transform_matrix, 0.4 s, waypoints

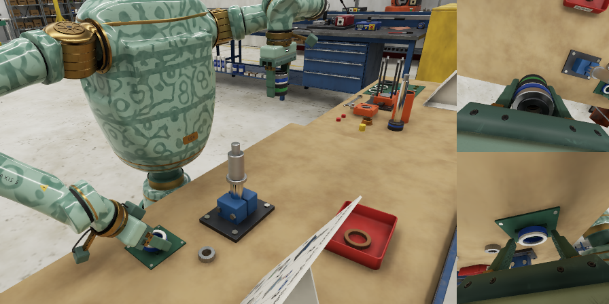R 302 -276 28, 0 62 -79, -100 0 0, 72. L 344 164 266, 0 0 -100, 1 -100 0, 56. Base. Camera 787 -565 510, -58 67 -46, 77 64 -4
right matrix: 0.006 -1.000 0.000 0.302 -0.788 -0.005 0.616 -0.276 -0.616 -0.003 -0.788 0.028; gripper: 0.072
left matrix: 1.000 0.010 -0.002 0.344 0.010 -1.000 0.004 0.164 -0.002 -0.004 -1.000 0.266; gripper: 0.056
base: 0.000 0.000 0.000

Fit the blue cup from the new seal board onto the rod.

right matrix: 0.007 -1.000 0.001 0.302 -0.789 -0.005 0.614 -0.275 -0.614 -0.005 -0.789 0.027; gripper: 0.032
left matrix: 1.000 0.010 -0.002 0.344 0.010 -1.000 0.004 0.164 -0.002 -0.004 -1.000 0.267; gripper: 0.046
